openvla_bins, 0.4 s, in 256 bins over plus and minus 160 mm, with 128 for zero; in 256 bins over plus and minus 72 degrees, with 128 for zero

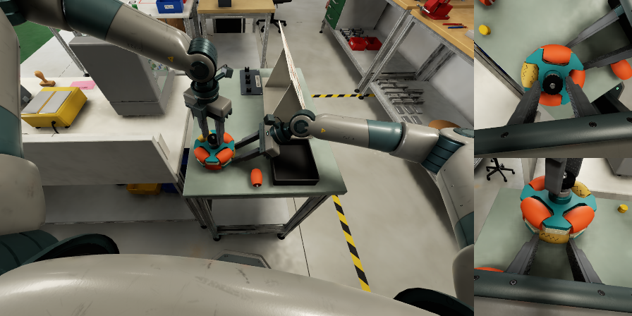R -2 -19 691, -76 33 56, 5 -83 56, 55. L -81 -71 621, -1 55 83, 86 43 -28, 50. Base. Head 8 56. Camera 589, 0 -55 -83

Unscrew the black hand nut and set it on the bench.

128 128 128 128 128 128 90 128 128 128 128 174 198 99 128 128 128 128 128
